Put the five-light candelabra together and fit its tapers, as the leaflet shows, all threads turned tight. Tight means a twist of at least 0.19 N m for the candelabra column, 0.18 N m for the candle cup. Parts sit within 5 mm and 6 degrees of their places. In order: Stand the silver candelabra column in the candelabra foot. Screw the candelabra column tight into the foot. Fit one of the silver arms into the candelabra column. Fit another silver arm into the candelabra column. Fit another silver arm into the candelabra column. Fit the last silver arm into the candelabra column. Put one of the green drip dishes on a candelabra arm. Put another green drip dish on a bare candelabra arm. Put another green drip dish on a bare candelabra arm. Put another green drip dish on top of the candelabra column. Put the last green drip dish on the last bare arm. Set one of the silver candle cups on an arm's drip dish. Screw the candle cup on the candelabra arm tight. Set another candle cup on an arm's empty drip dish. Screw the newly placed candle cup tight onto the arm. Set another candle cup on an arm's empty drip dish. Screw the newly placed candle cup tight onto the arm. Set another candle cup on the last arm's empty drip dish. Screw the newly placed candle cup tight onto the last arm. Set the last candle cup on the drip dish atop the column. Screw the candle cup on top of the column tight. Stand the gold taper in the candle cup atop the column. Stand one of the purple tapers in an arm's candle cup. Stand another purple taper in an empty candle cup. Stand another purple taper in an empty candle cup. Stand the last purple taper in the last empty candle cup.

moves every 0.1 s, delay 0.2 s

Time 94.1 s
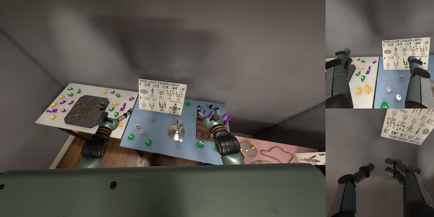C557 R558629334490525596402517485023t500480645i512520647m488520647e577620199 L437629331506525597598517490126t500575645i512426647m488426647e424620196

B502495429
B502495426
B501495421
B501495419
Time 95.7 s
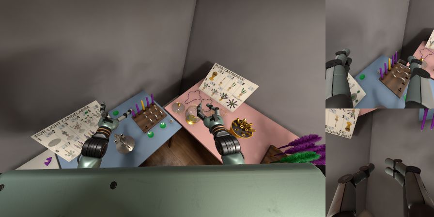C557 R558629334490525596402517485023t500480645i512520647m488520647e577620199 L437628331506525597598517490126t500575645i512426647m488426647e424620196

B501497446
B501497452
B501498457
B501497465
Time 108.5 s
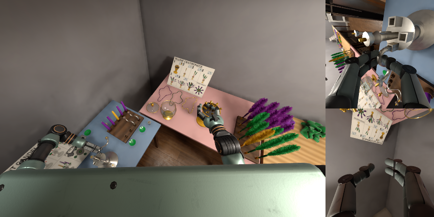C557 R558629334490525596402517485023t500480645i512520647m488520647e577620199 L398683286570567477438574526003t500511644i512491646m488491646e384608233

hold
L501499499
hold
hold
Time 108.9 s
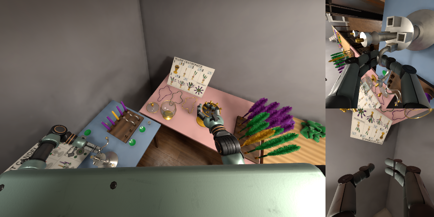C557 R558629334490525596402517485023t500480645i512520647m488520647e577620199 L398683286570567477438574526003t500511644i512491646m488491646e384609233

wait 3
Lt500481490i500516493m500516493
Lt500491496i500507497m500507497
Lt500501500i500499500m500499500
Lt500502500i500498500m500498500
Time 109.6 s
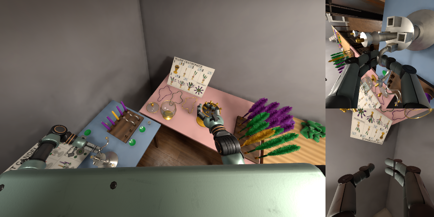C557 R558629334490525596402517485023t500480645i512520647m488520647e577620199 L398683286570567477438574526003t500511644i512491646m488491646e384609233

Lt500503500i500498500m500498500
Lt500503500i500497500m500497500
Lt500508500i500492500m500492500
Lt500506501
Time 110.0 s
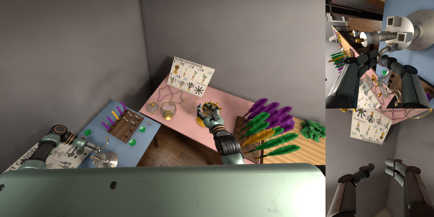C557 R558629334490525596402517485023t500480645i512520647m488520647e577620199 L398683286570567477438574526008t500513645i512488646m488488647e384609233

hold
hold
Lt500501500
hold
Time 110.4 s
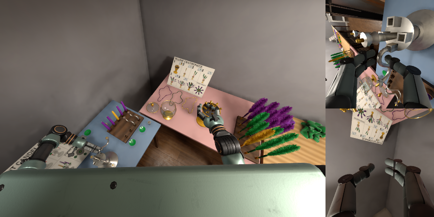C557 R558629334490525596402517485023t500480645i512520647m488520647e577620199 L399683286570567477438574526022t500520645i512481647m488481647e384609233

hold
L495494501
L490489503
L486485505499499500500
L487484508499497501500
L497484522498491505500
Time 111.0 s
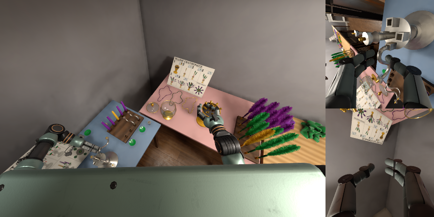C557 R558629334490525596402517485023t500480645i512520647m488520647e577620199 L395680287570567477437574525023t500521645i512481647m488480647e382607235

L509486536498485509500
L520490550499480511500
L526495557500475512500
L532507554501469511500
